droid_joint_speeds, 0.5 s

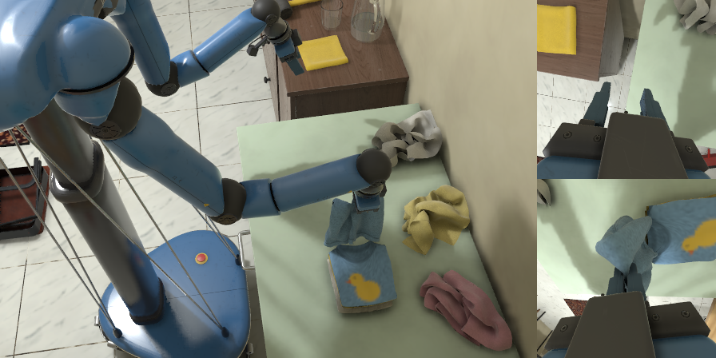R joints 1 21 86 13 -107 3, 557 -171 1008, -1 22 -98, 0 -98 -22, 9. L joints 16 -1 117 1 -94 -16, 482 326 1030, 37 8 -93, 0 -100 -8, 49. Torso joints 830. Base. Camera 297 -898 2172, 4 58 -81, 99 -13 -5

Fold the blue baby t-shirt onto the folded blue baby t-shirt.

[0.23, 0.01, -0.13, 0.13, 0.07, -0.22, 0.94, 0.00, 0.00, 0.00, 0.00, 0.00, 0.00, 0.48, 0.000, 0.000, 0.000, 0.000]
